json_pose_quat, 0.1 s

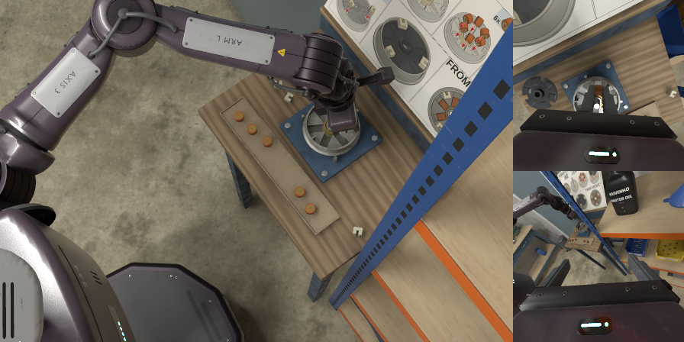R 348 -391 316, 52 69 -51, 54 -72 -43, 110. L 649 148 92, 24 -10 -97, -38 -93 0, 14. Base. Camera 332 -192 1291, 9 26 -96, 89 -46 -4
{"right": {"position": [0.348, -0.391, 0.316], "rotation": [0.328, -0.851, -0.174, -0.370], "gripper": 0.110}, "left": {"position": [0.649, 0.148, 0.092], "rotation": [0.025, 0.973, -0.190, 0.129], "gripper": 0.014}, "base": [0.000, 0.000, 0.000]}

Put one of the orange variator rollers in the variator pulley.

{"right": {"rotation": [0.328, -0.852, -0.174, -0.370]}, "left": {"position": [0.648, 0.147, 0.086], "rotation": [0.025, 0.972, -0.194, 0.128], "gripper": 0.007}}
